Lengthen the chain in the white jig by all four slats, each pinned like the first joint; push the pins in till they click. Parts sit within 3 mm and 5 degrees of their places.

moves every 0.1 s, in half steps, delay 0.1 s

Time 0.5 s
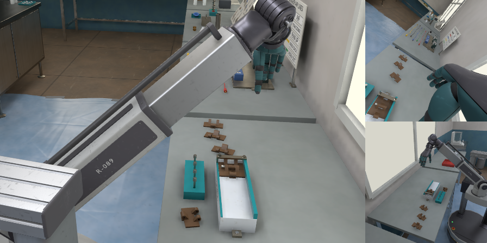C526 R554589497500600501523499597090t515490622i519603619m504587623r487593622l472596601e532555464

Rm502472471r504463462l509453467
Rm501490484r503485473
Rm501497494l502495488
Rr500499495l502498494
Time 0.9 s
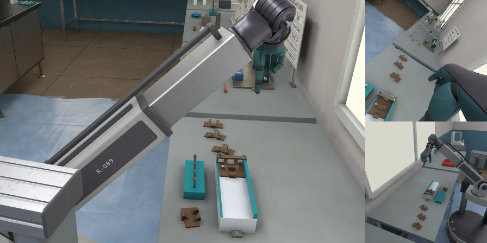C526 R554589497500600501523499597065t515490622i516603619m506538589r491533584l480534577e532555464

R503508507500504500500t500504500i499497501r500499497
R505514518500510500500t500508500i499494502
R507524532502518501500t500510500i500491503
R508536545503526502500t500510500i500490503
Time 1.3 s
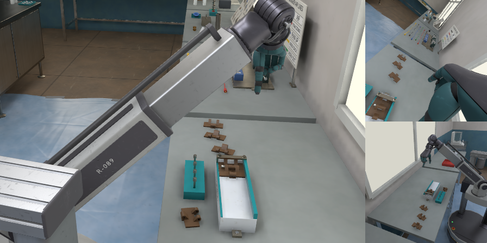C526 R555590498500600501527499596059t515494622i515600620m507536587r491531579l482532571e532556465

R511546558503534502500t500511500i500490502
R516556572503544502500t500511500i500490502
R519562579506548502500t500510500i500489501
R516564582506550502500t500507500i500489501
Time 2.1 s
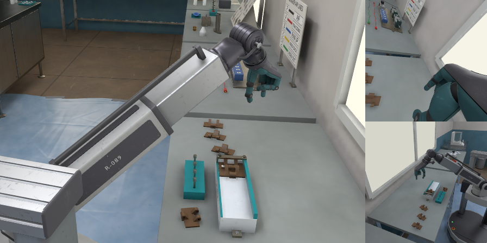C526 R561613528498600508579497561024t515516622i515574623m507536587r491531578l482532571e524577494

R517566585505552503500t500508500
R518564583504552501500t500502499i500493499m500500499r500500499
R516564582504552501500t501513496i502482496m500498496r500499497l501500497
R516562582506550502500t500502500i500502500m499500500r500500499l501500500
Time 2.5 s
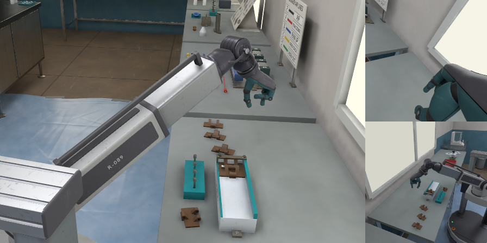C526 R565626546499599512596498527014t515523622i515568623m507536587r491531578l482532571e522589515

R515556573506544502500m500500501l500500501
R513548562503536502500m500501502r500501501
R508536545502528501500
R506524531502518501500
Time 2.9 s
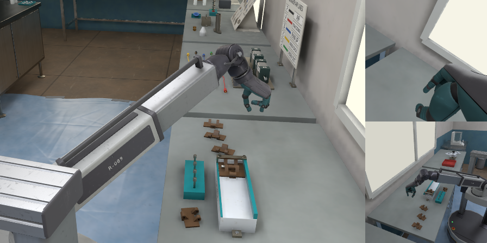C526 R569638562501599516600500494012t515526622i515569623m506536587r492531578l481532570e523598536

R503512517502510501500
R501506506
hold
hold
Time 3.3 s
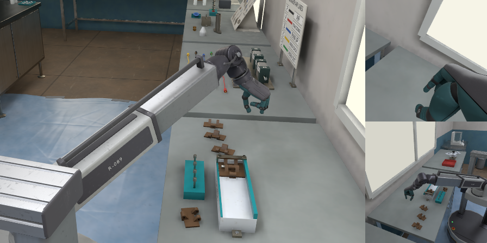C526 R569641567502599517599500485013t515525622i515570623m506536587r492532578l481532571e523600542

hold
hold
hold
R502504501
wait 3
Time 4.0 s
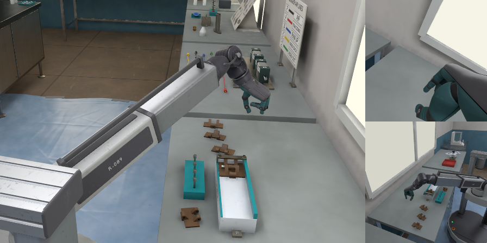C526 R570642567502599517599500485013t515525622i515570623m506536587r492532578l481532571e524601542

B502504496
B506515485
B511528470
B517540458
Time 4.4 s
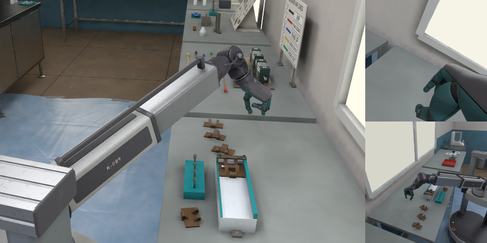C526 R571642564502599517598501482013t515525622i515570623m506536587r492532578l481532571e524601541

B521547451
B523552445
B522552445
B519546451
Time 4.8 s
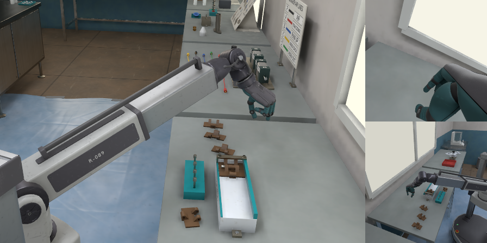C526 R573642554505599516594500467013t515525622i515570623m506536587r492532578l481532571e523601538

B516537459
B511526472
B505513486
hold
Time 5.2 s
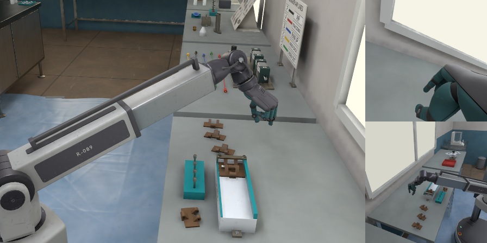C526 R573642546507599515590500457013t515525622i515570623m506536587r492532578l481532571e522601535

hold
hold
hold
R489504513500498500500
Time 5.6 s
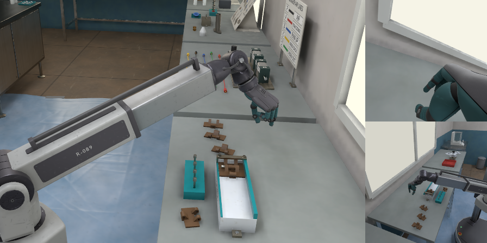C526 R574642545507599515590500457013t515525622i515570623m506536587r492532578l481532571e522601535

R476506528500496500500
R461508544500492500500
R450510559500488500500
R443510568500488500500
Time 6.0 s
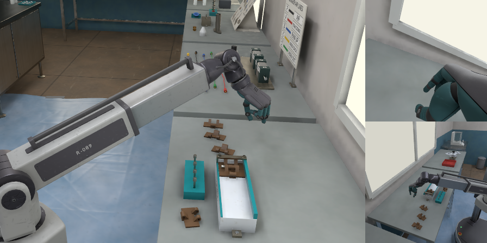C526 R567643553506599516592500461013t515525622i515570623m506536587r492532578l481532571e518601539

R437512572500488500500
R436512574500486500500
R436510574500486500500
R436512574500486500500
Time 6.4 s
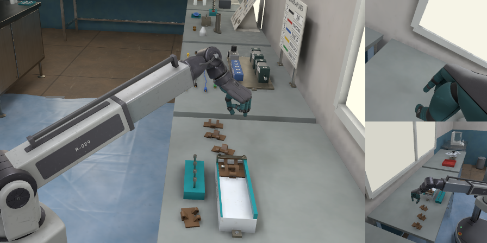C526 R553644569505599516595500470013t515525622i515570623m506536587r492532578l481532571e506603549

R437514572500486500500
R439516573501488503500
R440522569501488503500
R450536559500488500500
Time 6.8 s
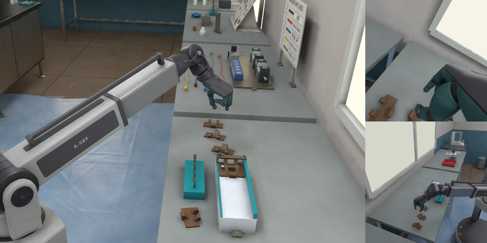C526 R539647585503599516598500480013t515525622i515570623m506536587r492532578l481532571e494606561

R463548545500490500500
R479548525502492501500
R493538510
R497522501
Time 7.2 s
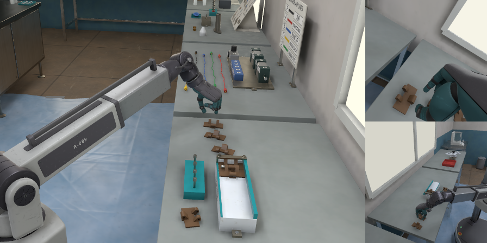C526 R532656593503599517599500486013t515525622i515570623m506536587r492532578l481532571e486613567

hold
hold
hold
hold
R510518503
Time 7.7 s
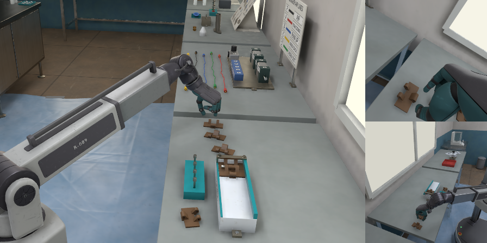C526 R532658593502599517599500486013t515525622i515570623m506536587r492532578l481532571e486615567

R517532505
R519540506
R517544505
R511538504
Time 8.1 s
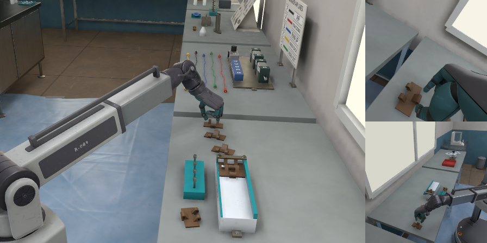C526 R535665594502599517599500486013t515525622i515570623m506536587r492532578l481532571e489620568

R506532502t500503500i500499500
R502522501t500506500i500496500
hold
R500504500t500505500i500495500
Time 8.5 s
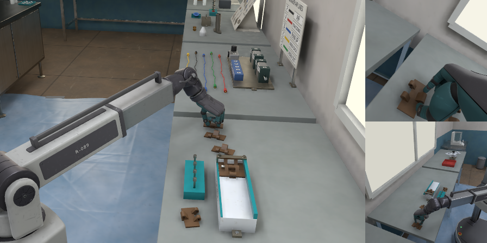C526 R536670595502599517599500486008t515529622i515568623m506536587r492532578l481532571e490626568

Rt500504500i500495499
Rt500504500i501495499
Rt500505500i500502500
Rt500505498i500497500m500500499r500500499l501500500
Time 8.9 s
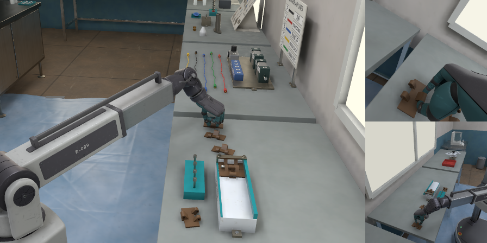C526 R536670595502599517599500486003t515533622i516564622m506536587r492532578l481532571e490626568

Rt501510496i501490498m500498496r500499496l501500497
Rt501513494i502482496l502499496
Rm500498496r500499496
Rt501515495m500498496r500499496l502500496
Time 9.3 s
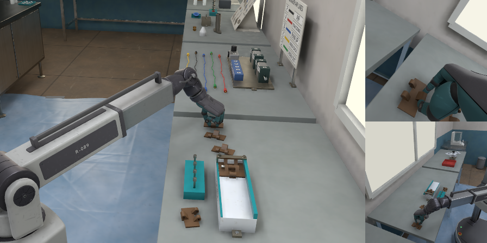C526 R536670595502599517599500486000t515535621i516563622m506535583r492531575l482531567e490626568

Rt502516494m500498496r500499496l502500496
Rm500499496r500499496l501499496
Rm500499496r500499496l501499496
R500500500m500499496r500499496l500499496
